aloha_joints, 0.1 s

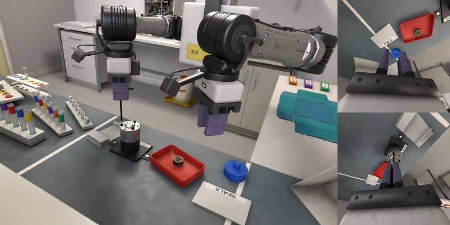R joints 95 2 -86 48 91 -96 -83, 662 -9 180, 0 0 -100, -77 -63 0, 3. L joints 95 27 -84 57 89 -99 -13, 681 247 189, 0 0 -100, -68 -73 0, 24. Torso joints 223. Base. Camera 1070 363 414, -78 -43 -46, -51 86 6
[1.653, 0.475, -1.474, 0.988, 1.556, -1.725, -0.230, 0.26, 1.659, 0.043, -1.508, 0.842, 1.589, -1.679, -1.457, 0.04, 0.223, 0.000, 0.000, 0.000]

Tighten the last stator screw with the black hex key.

[1.656, 0.474, -1.474, 0.986, 1.556, -1.728, -0.231, 0.26, 1.669, 0.043, -1.523, 0.839, 1.606, -1.673, -1.855, 0.00, 0.222, 0.000, 0.000, 0.000]
